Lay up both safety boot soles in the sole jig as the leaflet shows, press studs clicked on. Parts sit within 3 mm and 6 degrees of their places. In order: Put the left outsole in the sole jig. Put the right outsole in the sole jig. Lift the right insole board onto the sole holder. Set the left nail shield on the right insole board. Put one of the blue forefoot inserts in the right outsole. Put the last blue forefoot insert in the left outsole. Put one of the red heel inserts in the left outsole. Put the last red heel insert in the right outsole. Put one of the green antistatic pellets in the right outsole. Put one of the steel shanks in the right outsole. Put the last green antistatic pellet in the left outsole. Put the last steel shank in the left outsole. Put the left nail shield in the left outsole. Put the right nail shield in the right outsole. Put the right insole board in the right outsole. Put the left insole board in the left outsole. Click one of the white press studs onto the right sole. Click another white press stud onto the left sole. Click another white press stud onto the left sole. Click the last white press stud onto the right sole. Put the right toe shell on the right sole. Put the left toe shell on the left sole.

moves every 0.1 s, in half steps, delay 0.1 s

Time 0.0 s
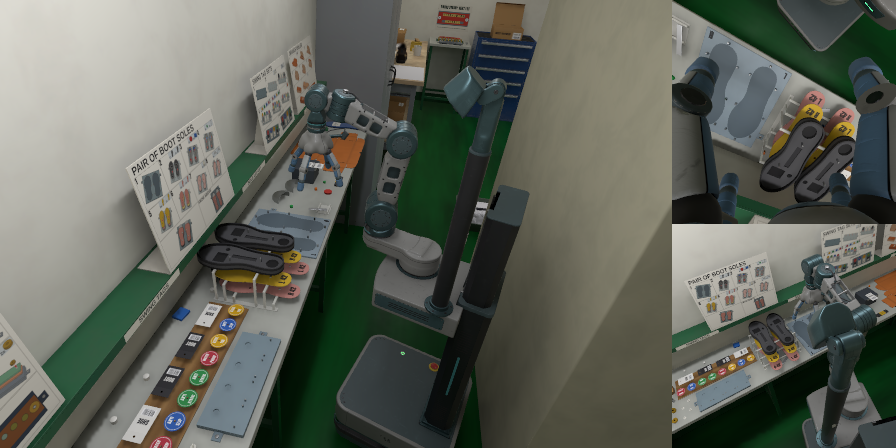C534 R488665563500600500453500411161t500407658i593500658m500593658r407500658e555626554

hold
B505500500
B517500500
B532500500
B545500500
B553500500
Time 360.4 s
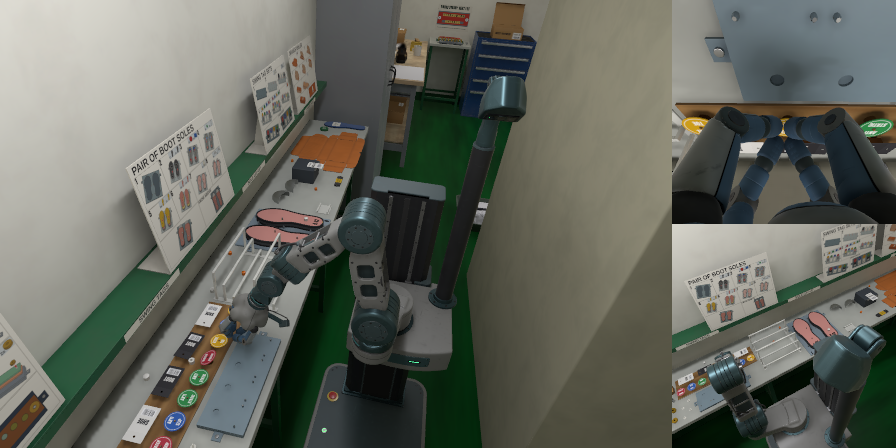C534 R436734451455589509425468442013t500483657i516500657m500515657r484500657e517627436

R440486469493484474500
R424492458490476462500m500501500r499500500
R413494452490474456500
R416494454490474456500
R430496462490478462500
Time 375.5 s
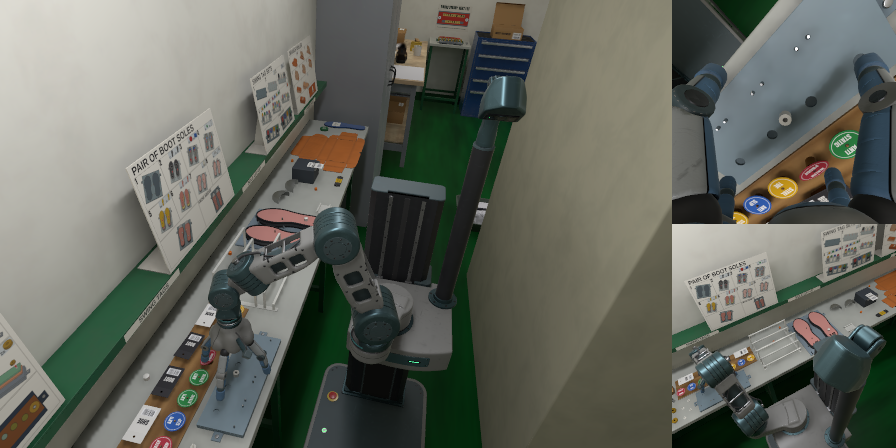C534 R443735427500600500402500518161t500409659i595500657m500590658r405500657e504632431

hold
R500500498500512500500t500511499i487500500m500488500r512500500
R498500496500524500500r512500500
R498500492498540500500t500510499i489500500m500489500r511500500
R497500490498552500500t500511499i489500499m500489499r510500499
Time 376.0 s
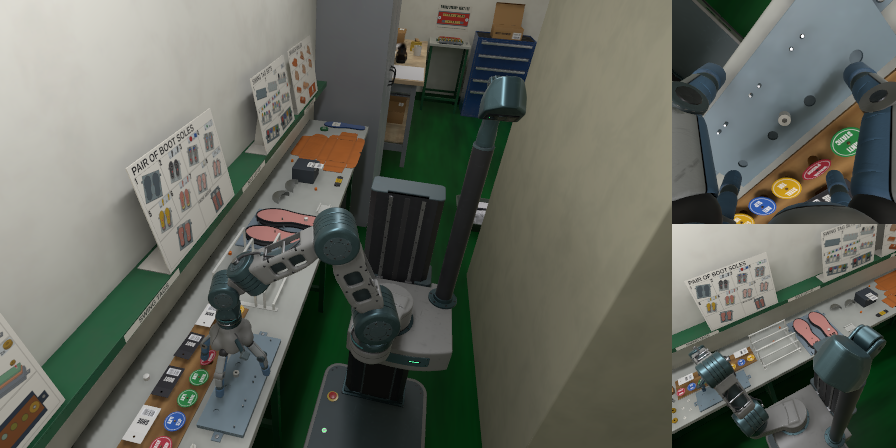C534 R442735426500600500404500529146t500418658i583500658m500582658r417500658e503632431

R499500490498560500500t500512500i489500500m500489500r511500500
R497500488498562500500t500512500i489500500m500489500r511500500
R497500488498558500500t500513500i488500500m500488500r512500500
R497502490498550500500t500513500i488500500m500489500r511500500
R500502494498536500500t500512500i489500500m500489500r511500500
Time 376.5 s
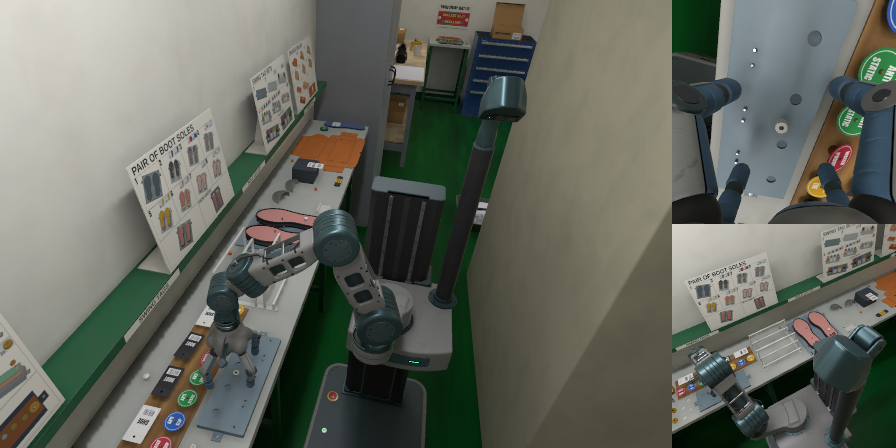C534 R442735423500600498432501573112t500436657i567500658m500566658r432500658e503633430

R500500496498524500500t500512500i488500500m500488500r511500500
Rt500512500i488500500m500488500r512500500
Rt500512500i488500500m500488500r512500500
Rt500512500i488500500m500488500r512500500
Rt500512500i488500500m500488500r512500500
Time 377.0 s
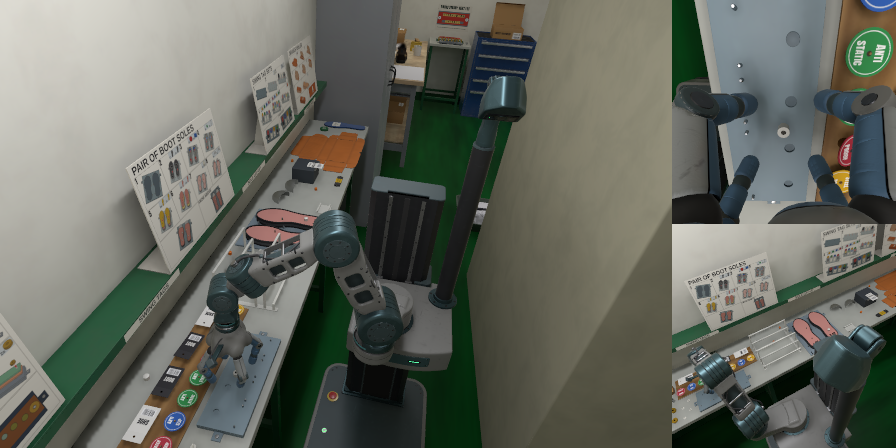C534 R442735422500600497444502583076t500455657i550500658m500549658r449500658e503633430

Rt500511500i487500500m500487500r513500500
Rt500505500i487500500m500488500r513500500
Rt500504500i494500500m500494500r506500500
Ri495500500m500495500r506500500
Rt500508498i490500496m500489496r511500496
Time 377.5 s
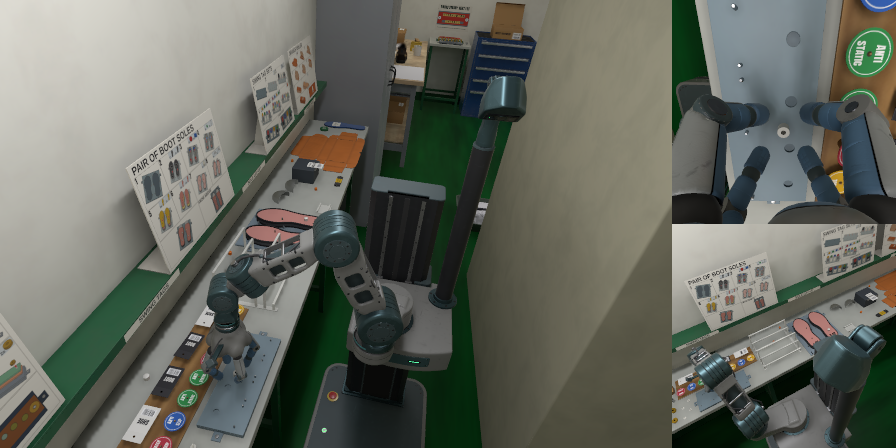C534 R442735422499600497444502582048t500467657i534500658m500534658r465500658e503633430

Rt500504499i493500498m500493498r507500498
Rt500499500i501500500m500501500r500500501
Rt500496501i504500502r496500502
hold
hold
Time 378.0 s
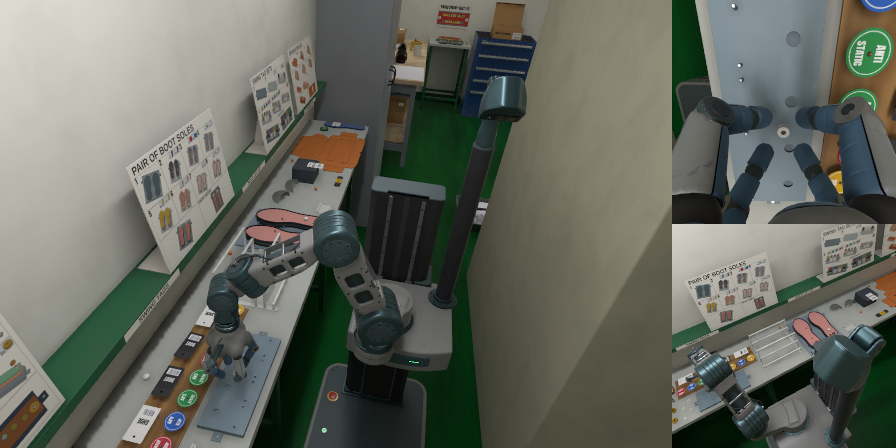C534 R442735422499600497443502582043t500469657i531500657m500531657r469500657e503633430

R500516500
R502532500502500500500
R502536500
R502528500
R502516500
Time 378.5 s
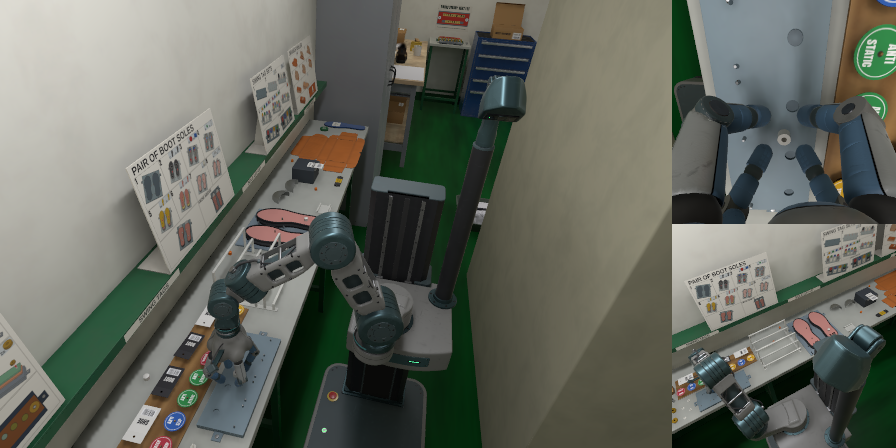C534 R442741422500600498443502582044t500468657i532500658m500532657r468500658e500634429

R500506500
hold
hold
R500502500
R500506500
R500510500
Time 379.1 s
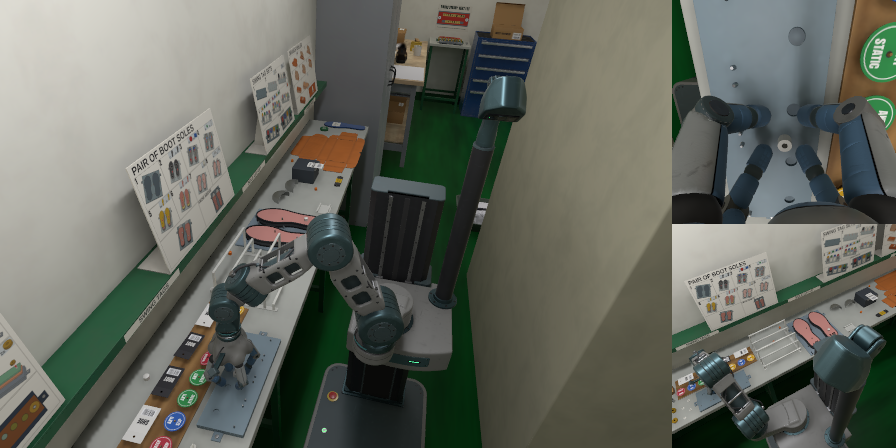C534 R442743422500600498443501582044t500468657i532500658m500532657r468500658e500635429

R500512500
R500510500
R500500500
hold
hold
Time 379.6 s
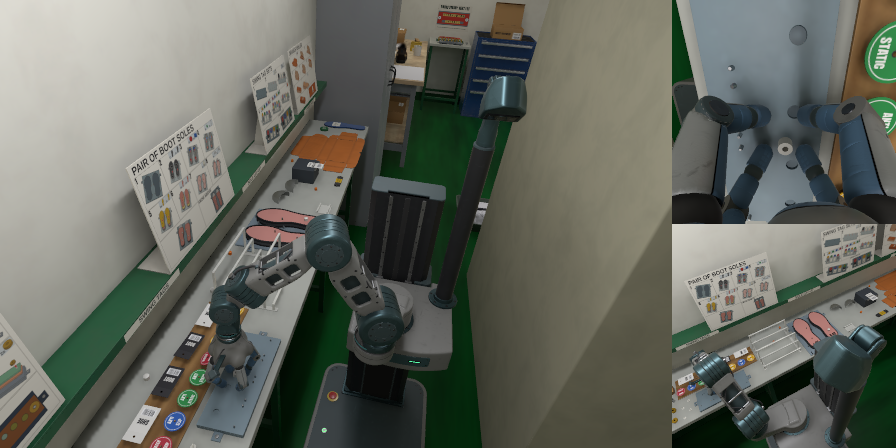C534 R442744422500600498444501583044t500468657i532500658m500532657r469500657e499635429

hold
Rr499500500
hold
Rt500505500i494500500m500495500r505500500
R498500500t500511500i488500500m500489500r511500500
Rt500511500i488500500m500489500r511500500
Rt500505500i498500499m500495500r505500500
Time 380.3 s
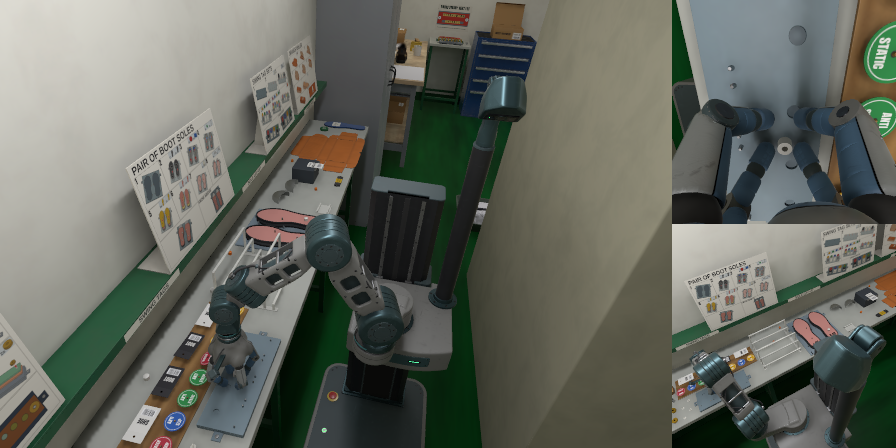C534 R442744422500600498444501583027t500478657i523500658m500524657r477500657e499635429

Rt500503499i494500498m500495498r505500498
Ri495500497m500495497r505500497
Rt500503499i493500498m500494498r506500498
hold
Rr505500498
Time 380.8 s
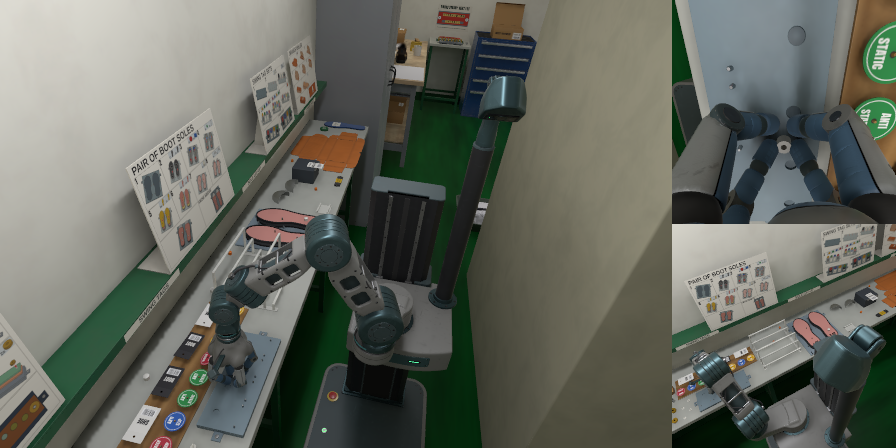C534 R442744422500600498443501582021t500482656i516500655m500521657r479500657e499635429

Rm500495498
hold
hold
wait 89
R500498500
R500494500496502500500
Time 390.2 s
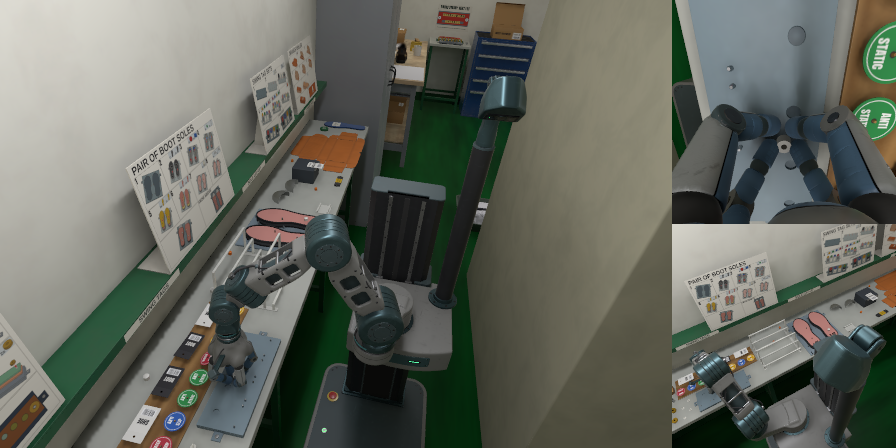C534 R442744422500600498443501582020t500482656i515500655m500521657r479500657e499635429

R498490502492502502500
R496488504480500503500
R496488504470500506500
R496490506462500506500
R496494506460500506500
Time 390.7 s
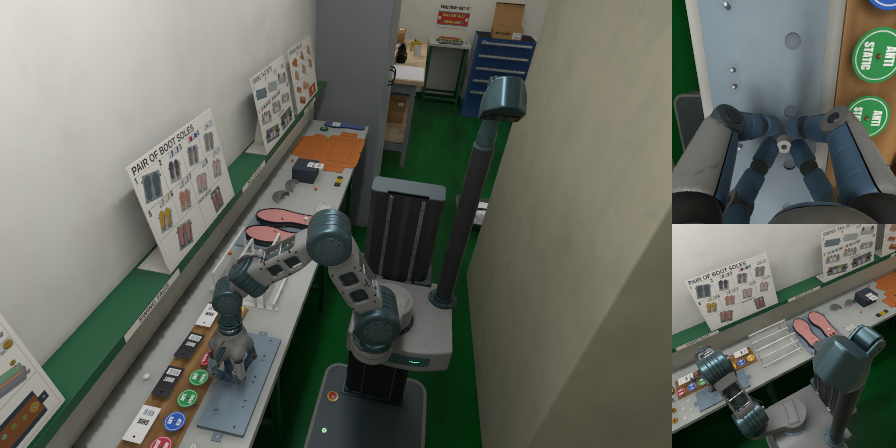C534 R441741423496598483444512582020t500482656i515500655m500521657r479500657e500633436

R496496506458500508500
R496498506458500508500
R496498506458500508500
R496500506458500506500
R496500506456500506500
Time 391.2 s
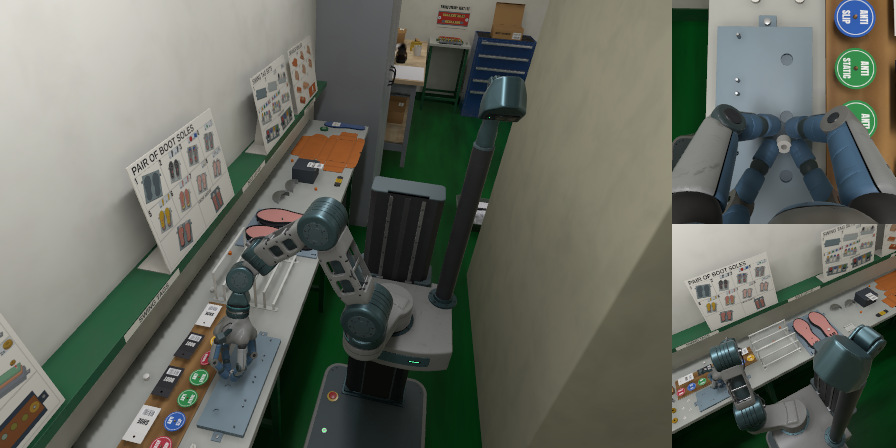C534 R440740423490586450442536573020t500482656i515500655m500521657r479500657e493635450

R496500508456500508500
R498500508458500508500
R500500506458500508500
R500502504458500508500
R500502506460500508500
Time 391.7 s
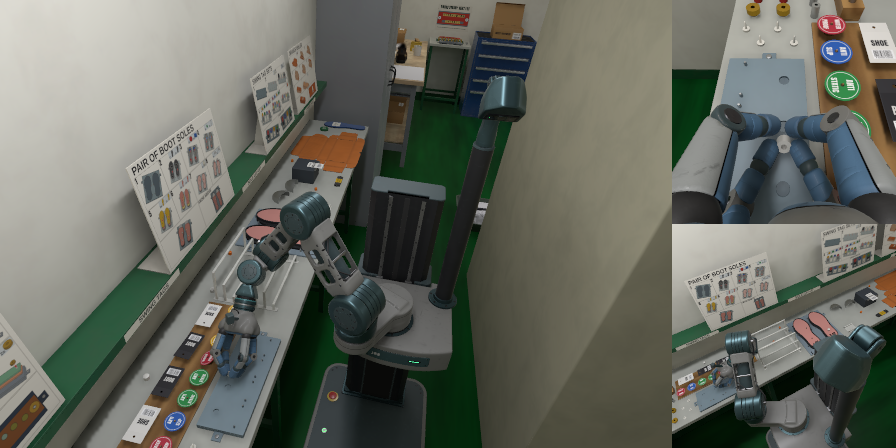C534 R439739424485561422439556556020t500482656i515500655m500521657r479500657e482645471

R500506504474500505500
R502510502
R502510500
R502508502
R500506506
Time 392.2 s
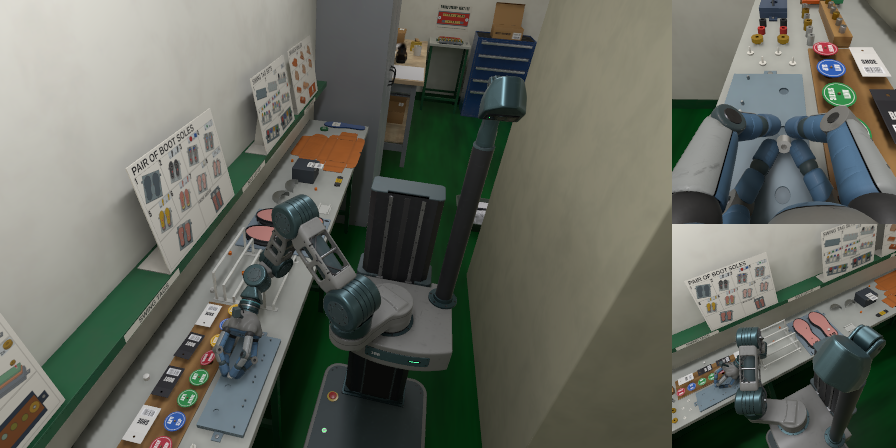C534 R439741424483548414437562547020t500482656i515500655m500521657r479500657e478652478

R500504506
R502502508
R502502508
R502502506
hold
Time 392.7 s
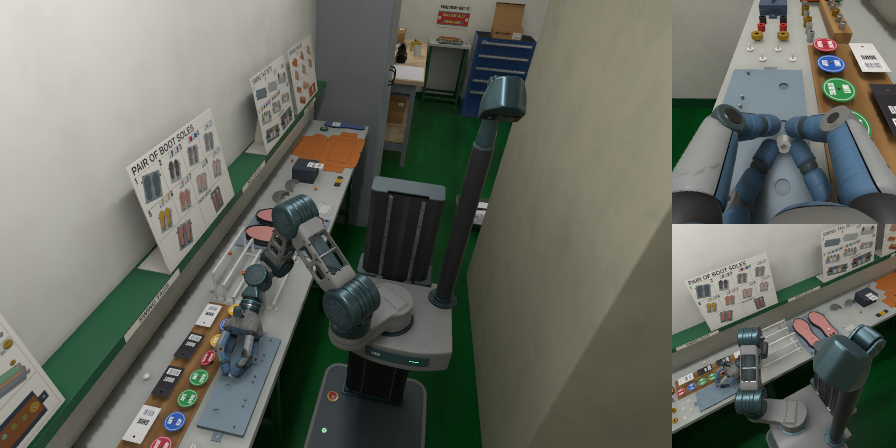C534 R440742426483548414437562547020t500482656i515500655m500521657r479500657e478652479

hold
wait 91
R500498508t500499500i501500500m500497498r503500498
R503496516t500494501i508500502m500502500r498500500
R503494520t500488501i515500502m500508500r492500500
R505492520t500488501i515500502m500510501r490500501
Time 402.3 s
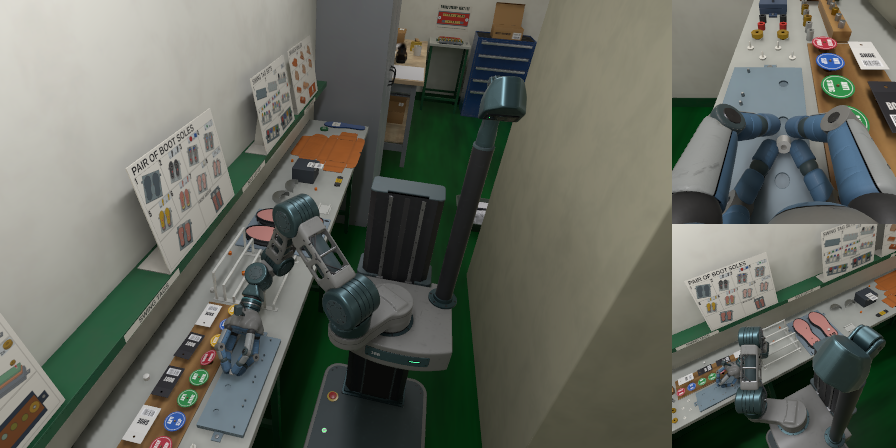C534 R440741428483549414437562547025t500479657i519500656m500523657r478500657e479652481

R505490520m500509501r491500501
R503488520m500505501r495500501
R503484516m500502500r498500500
R503480510i501500500
R500474502504500498500
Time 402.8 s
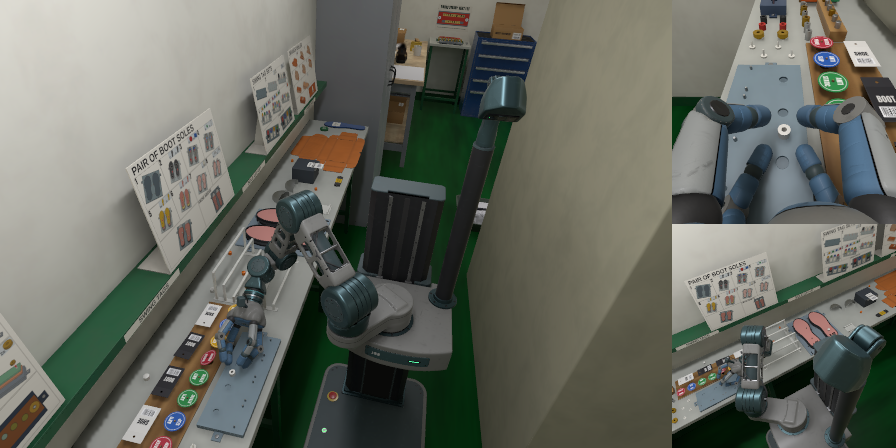C534 R441738433483549414437562547045t500469657i531500657m500532658r468500658e481649482

R500474496512500497500
R499482488530498494500
R497494482546498492500
R495498476558500489500
R495498474564500489500
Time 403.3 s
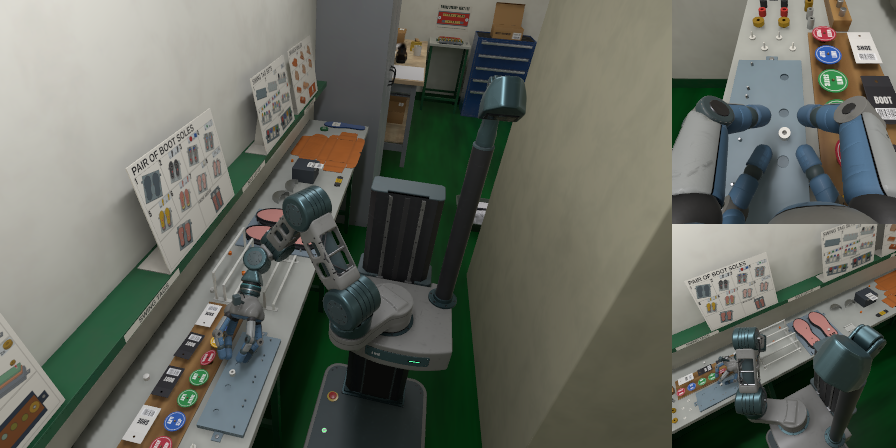C534 R441734431487568428440552561045t500469657i532500657m500532657r468500657e490637463

R495498474566500489500
R495500474568500489500
R493500474568500489500
R495498472564502489500
R497500476550502491500
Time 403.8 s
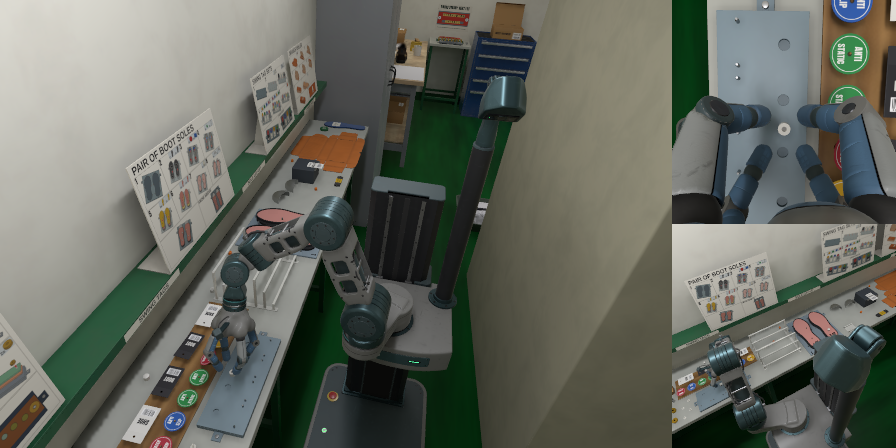C534 R440735426496597477443517581045t500468657i532500657m500532657r468500657e501632437

R497500484536500494500
R498502494520500497500
hold
hold
hold
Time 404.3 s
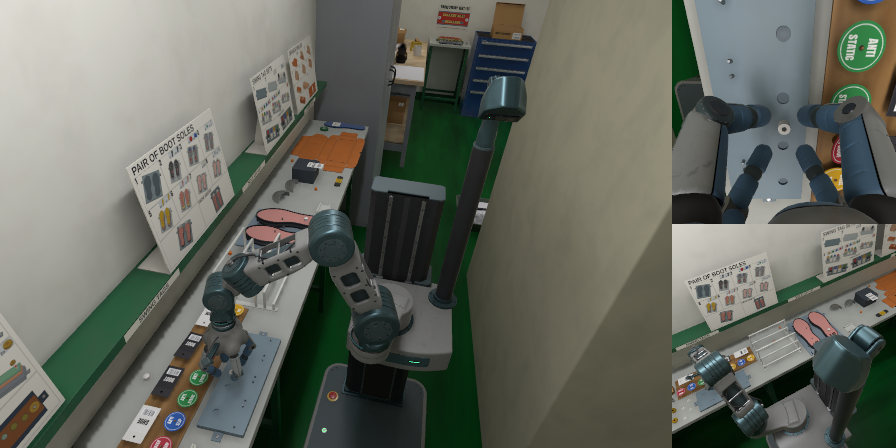C534 R439735424500600498444501583045t500468657i532500657m500532657r468500657e501633431

R500500500
R500508498502500500500t500502499i496500499m500496499r504500499
R498522494508500500500t500509497i486500495m500486495r514500495
R497532490510500499500t500503499i494500498m500494498r506500498
R497532490510500497500t500509497i486500494m500485494r514500494
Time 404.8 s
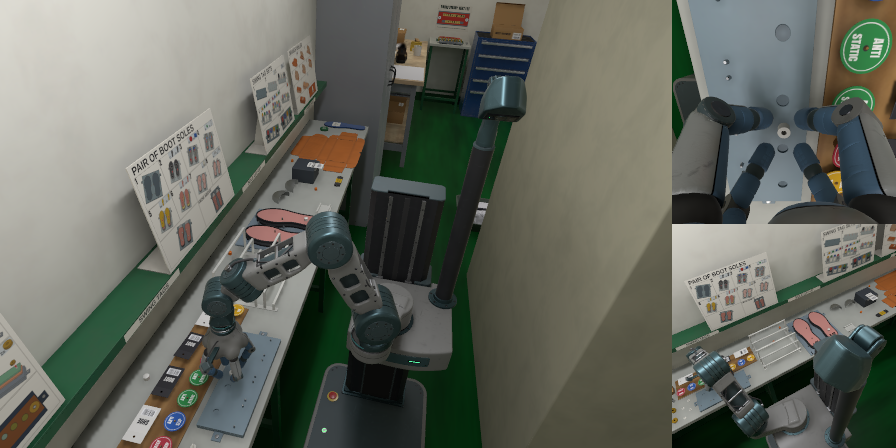C534 R439739423500600502444498583031t500474655i523500655m500524655r477500655e499634429

R500522494508500498500t500496502i506500503m500506503r494500503
R500510496
hold
Rt500498501
hold
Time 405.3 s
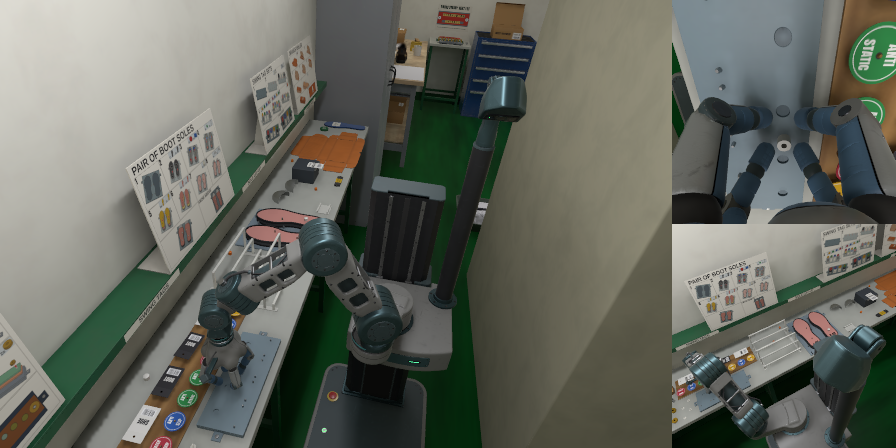C534 R439742422501600506444496583040t500470657i529500657m500529658r471500657e497636427

Ri501500500
R500504500
R500510500
R500512500
R500510500
R500500500
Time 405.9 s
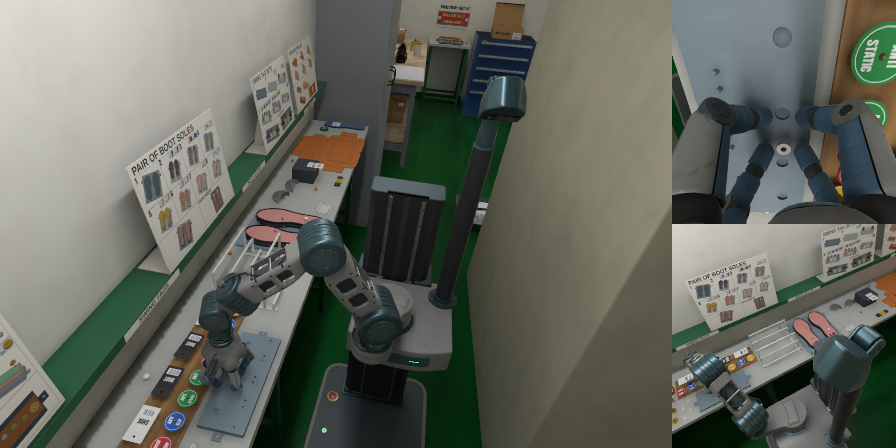C534 R439744422501600506444496583040t500471657i529500657m500529658r471500657e496636427

hold
hold
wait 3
Rt500505500i496500500m500495500r505500500
Rt500508500i494500500m500493500r507500500
Rt500504499i494500498m500494498r506500498
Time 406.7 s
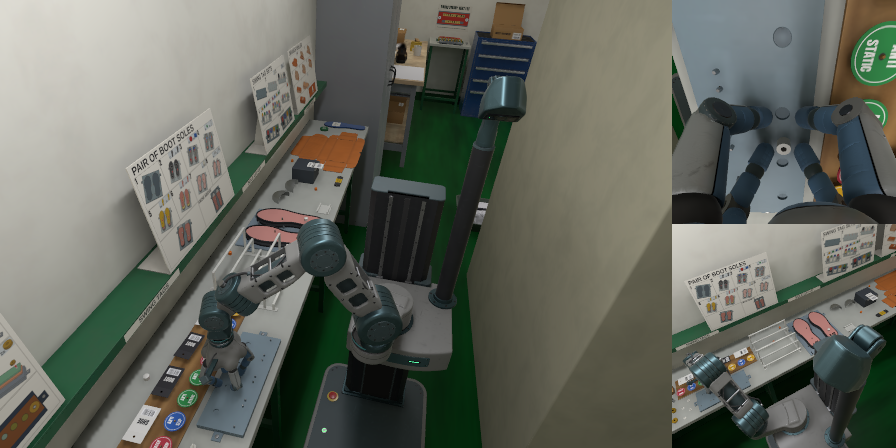C534 R439744422501600506444496583035t500473658i527500657m500527658r473500658e496636427

Rt500504498i493500497m500493497r507500497
Rt500503499i493500498m500493498r506500498
Rt500503499i495500499
Rm500495499
hold
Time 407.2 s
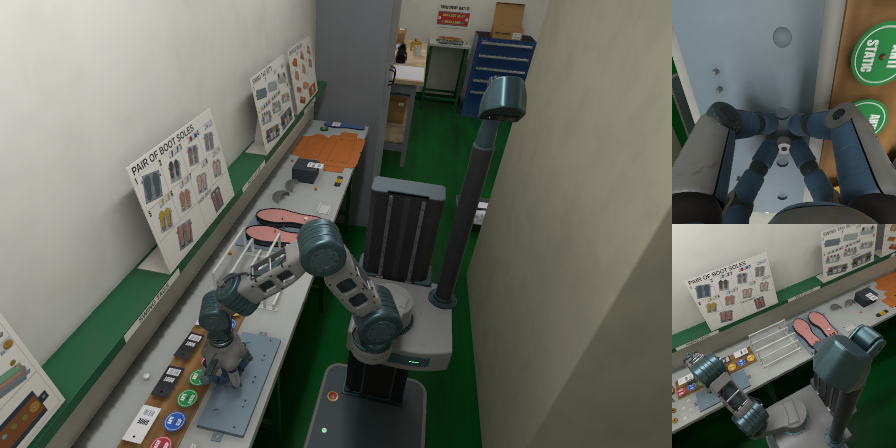C534 R439744422501600506444496583023t500479656i518500655m500521657r479500656e496636427

hold
hold
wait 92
R500494502494498502500
R500488502488498503500
R502486506478500505500
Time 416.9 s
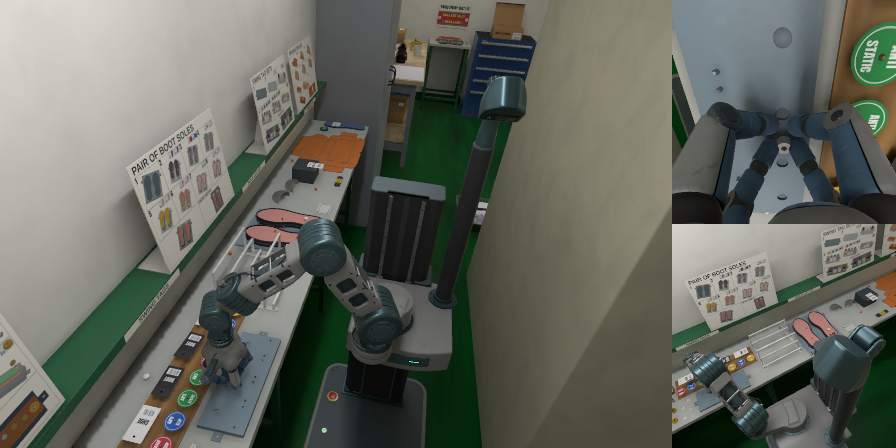C534 R439743422500600503444497583023t500480656i518500655m500521657r479500657e497635428

R502490506468500506500
R502492506462500506500
R500494506460500506500
R500496506460500506500
R500496506460500508500
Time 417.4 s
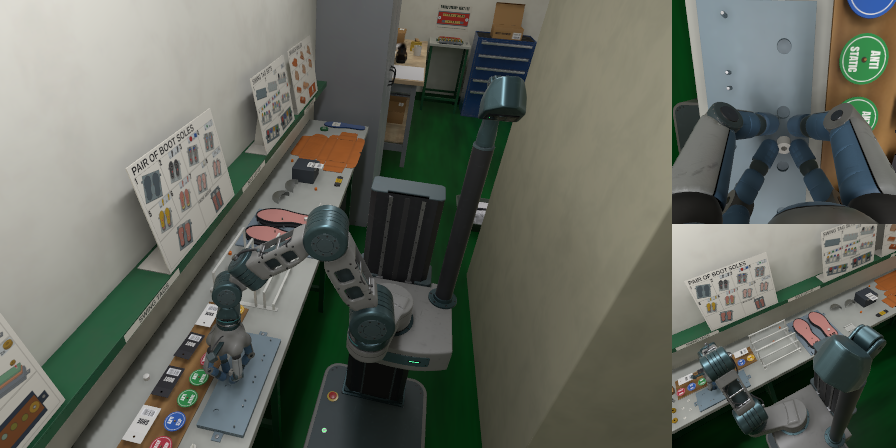C534 R439741423495597475443518580023t500480656i518500655m500521657r479500657e498633439

R502498508460500508500
R502498506460500506500
R500500506460500506500
R500500508460500506500
R502500508460500508500
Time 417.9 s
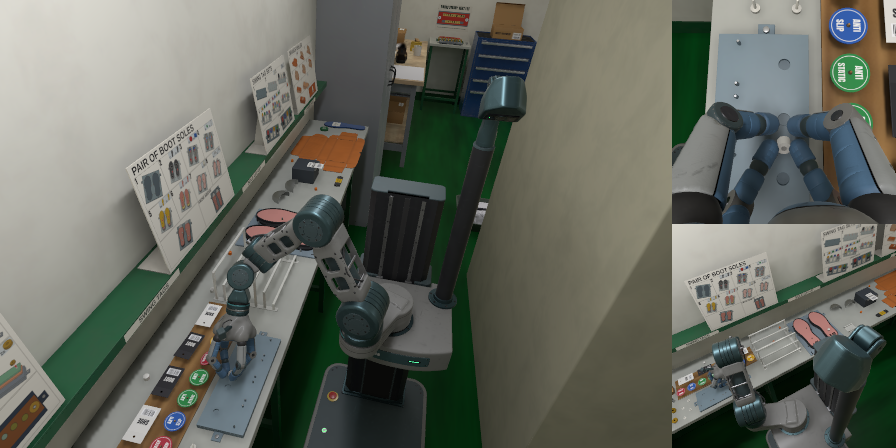C534 R439740423489582444442540571023t500480656i518500655m500521657r479500657e491636454

R500500508460500508500
R500502506460500506500
R500502506460500506500
R502502506460500508500
R502504506462500508500
